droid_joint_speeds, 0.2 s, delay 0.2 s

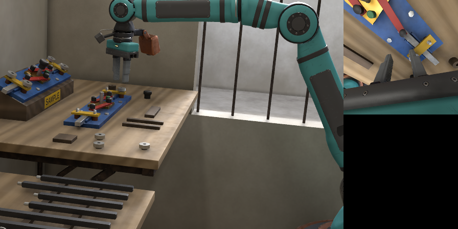R joints -5 23 72 0 85 124, 883 74 90, 0 0 -100, 87 -48 0, 35. Camera 251 1839 447, 24 -94 -24, -96 -26 7

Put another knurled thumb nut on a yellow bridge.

[-0.28, -0.01, 0.02, -0.01, 0.00, -0.94, 0.62]
